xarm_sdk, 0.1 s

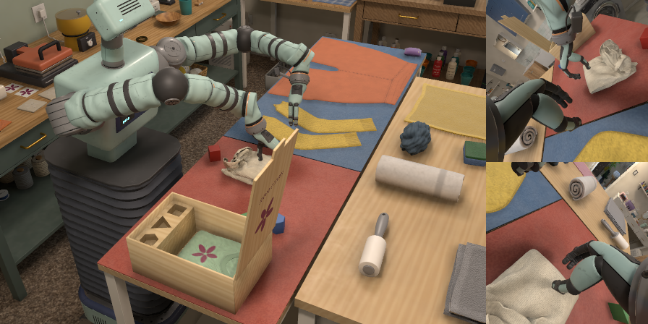R 505 117 56, -17 0 -99, 99 0 -17, 35, tips 13 16 104, 18 63 105, 3 63 105. L 520 276 122, 3 -8 -100, -34 94 -9, 31, tips 13 -18 104, 18 -61 105, 3 -61 105. Base. Camera 1076 -1083 1004, -39 71 -58, 89 46 -3
right.set_servo_cartesian([504.7, 116.7, 56.2, -170.2, 0.0, 89.8])
right.set_gripper_position(364)
right.move_thumb(12.6, 15.9, 104.5)
right.move_index(17.8, 63.4, 105.1)
right.move_middle(3.3, 62.8, 105.1)
left.set_servo_cartesian([520.3, 275.8, 121.8, -175.0, 0.2, -160.1])
left.set_gripper_position(322)
left.move_thumb(12.6, -17.7, 104.4)
left.move_index(17.9, -60.7, 105.1)
left.move_middle(3.0, -61.0, 105.2)
base.move(0.0, 0.0, 0.0)

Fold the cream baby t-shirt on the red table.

right.set_servo_cartesian([504.9, 116.7, 41.5, -170.3, -0.1, 89.9])
right.set_gripper_position(362)
right.move_thumb(12.8, 16.4, 104.5)
right.move_middle(3.3, 62.4, 105.1)
left.set_servo_cartesian([520.2, 275.9, 121.9, -175.0, 0.2, -160.1])
left.set_gripper_position(324)
left.move_thumb(12.7, -17.8, 104.4)
left.move_index(18.0, -60.7, 105.1)
left.move_middle(3.1, -60.9, 105.0)
